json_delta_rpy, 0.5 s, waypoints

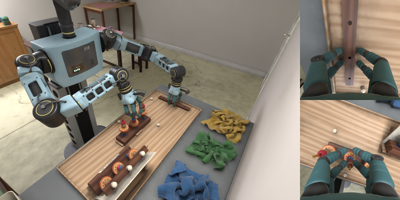R 496 -6 140, 32 12 -94, 34 -94 0, 11, tips 19 -14 131, 19 14 131, -19 14 132, -19 -14 131. L 536 317 21, 0 0 -100, 4 -100 0, 33, tips 19 25 131, 19 -25 131, -19 -25 131, -19 24 131. Base. Camera 910 -486 736, -45 64 -63, 81 59 2

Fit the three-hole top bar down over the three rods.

{"right": {"position": {"x": -7.6, "y": -3.1, "z": 10.0}, "rotation": {"roll": -0.1, "pitch": -0.1, "yaw": -0.6}, "grip": 0.41, "thumb": {"thumb_x": 0.0, "thumb_y": -16.9, "thumb_z": 0.0}, "index": {"index_x": 0.0, "index_y": 17.3, "index_z": 0.0}, "middle": {"middle_x": 0.0, "middle_y": 16.1, "middle_z": -1.8}, "ring": {"ring_x": 0.0, "ring_y": -17.1, "ring_z": -0.7}}, "left": {"position": {"x": 0.2, "y": 0.6, "z": -0.8}, "grip": 0.07, "thumb": {"thumb_x": 0.0, "thumb_y": -11.8, "thumb_z": -2.5}, "index": {"index_x": 0.0, "index_y": 16.2, "index_z": -4.0}, "middle": {"middle_x": 0.0, "middle_y": 16.2, "middle_z": -3.9}, "ring": {"ring_x": 0.0, "ring_y": -14.8, "ring_z": -3.3}}, "base": {"forward": -0.1, "left": -0.3, "turn_left": 0.0}}
